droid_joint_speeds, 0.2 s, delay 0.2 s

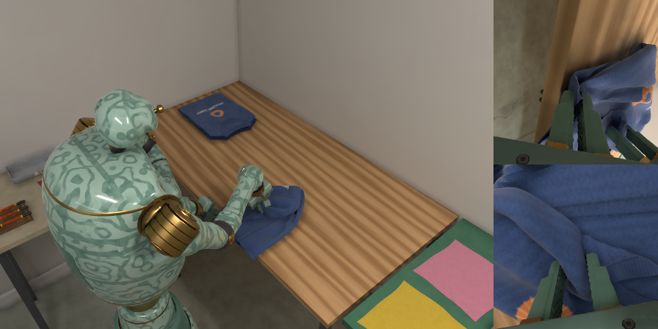R joints 38 -15 -28 60 146 96 91, 544 5 45, 31 1 -95, -95 -4 -31, 24. L joints 54 28 -112 109 21 -100 52, 396 101 28, 76 0 -65, 65 1 76, 6. Torso joints 399. Base. Camera -234 -895 1245, 47 61 -64, 78 -62 -2

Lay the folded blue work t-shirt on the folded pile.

[-0.01, 0.01, 0.00, 0.01, 0.00, 0.00, 0.00, 0.87, 0.00, 0.00, 0.00, 0.00, 0.00, 0.00, 0.00, 0.94, 0.000, 0.000, 0.000, 0.00]
